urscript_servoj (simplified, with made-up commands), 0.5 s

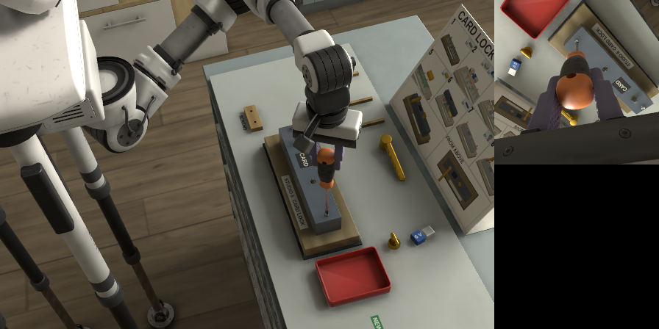R joints -30 112 74 110 64 97 -143, 607 -213 1124, 0 1 -100, -85 53 0, 31. Torso joints 666. Base. Camera 374 -911 2013, 8 64 -77, 97 -24 -10
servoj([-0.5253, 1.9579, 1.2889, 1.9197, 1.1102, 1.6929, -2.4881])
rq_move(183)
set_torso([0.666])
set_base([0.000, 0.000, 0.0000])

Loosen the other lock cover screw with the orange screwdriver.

servoj([-0.4854, 1.8538, 1.2180, 1.9105, 1.1732, 1.8043, -1.4690])
rq_move(202)
set_base([0.000, 0.000, 0.0001])
